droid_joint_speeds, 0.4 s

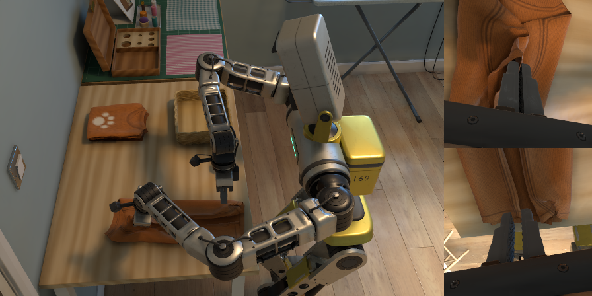R joints 100 20 -99 120 -85 71 100, 309 13 112, 0 17 -99, -2 -99 -17, 10. L joints 83 23 -90 76 -92 60 48, 567 25 70, 23 -39 -89, -10 -92 37, 2. Torso joints 379. Base. Camera 381 918 1271, -5 -69 -72, -100 7 0

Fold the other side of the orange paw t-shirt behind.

[0.00, 0.00, 0.00, 0.00, 0.00, 0.00, 0.00, 0.91, 0.05, -0.06, -0.06, 0.02, -0.10, 0.04, 0.11, 0.96, 0.000, 0.000, 0.000, 0.000]
